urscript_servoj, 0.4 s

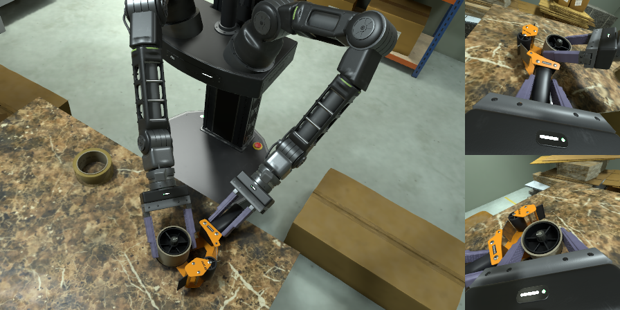R joints -32 85 -4 58 138 11 14, 681 308 44, 57 65 -51, 79 -60 11, 82. L joints 73 44 34 117 110 23 -3, 556 362 27, 81 -26 -53, -27 -96 7, 40. Torso joints 523. Camera 1024 563 930, -59 -25 -77, -52 85 12
servoj([-0.5510, 1.4788, -0.0658, 1.0044, 2.4015, 0.1846, 0.2509]) # right
rq_move(65) # right
servoj([1.2779, 0.7662, 0.5898, 2.0411, 1.9156, 0.3972, -0.0496]) # left
rq_move(163) # left
set_torso([0.523])

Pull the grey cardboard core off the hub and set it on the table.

servoj([-0.5577, 1.4568, -0.0611, 1.0200, 2.3988, 0.1747, 0.2542]) # right
rq_move(69) # right
servoj([1.2684, 0.7895, 0.5738, 2.0256, 1.9231, 0.3863, -0.0657]) # left
rq_move(254) # left
set_torso([0.522])
